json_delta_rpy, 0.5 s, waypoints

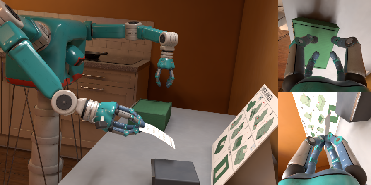R 494 -606 161, 96 14 -24, -27 69 -67, 0, tips 0 -6 124, 7 0 123, 0 7 123, -7 0 123. L 549 61 170, -1 1 -100, 66 75 1, 42, tips 0 28 123, 28 0 123, 0 -28 123, -28 0 123. Base. Camera 548 -1447 433, -7 98 -21, 99 9 9

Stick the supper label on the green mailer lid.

{"right": {"position": {"x": -8.3, "y": 144.3, "z": 3.6}, "rotation": {"roll": 0.1, "pitch": 0.8, "yaw": -1.8}, "thumb": {"thumb_x": 0.0, "thumb_y": 11.8, "thumb_z": -6.9}, "index": {"index_x": -14.0, "index_y": -3.0, "index_z": -8.0}, "middle": {"middle_x": -1.0, "middle_y": -13.0, "middle_z": -7.0}, "ring": {"ring_x": 13.5, "ring_y": 0.0, "ring_z": -8.6}}, "left": {"position": {"x": 0.3, "y": 0.2, "z": -0.1}, "thumb": {"thumb_x": 0.0, "thumb_y": -0.2, "thumb_z": 0.0}, "index": {"index_x": -0.1, "index_y": 0.0, "index_z": 0.0}, "middle": {"middle_x": 0.0, "middle_y": -0.5, "middle_z": 0.4}, "ring": {"ring_x": 0.6, "ring_y": 0.0, "ring_z": -0.1}}, "base": {"forward": 0.2, "left": 0.0, "turn_left": 0.0}}
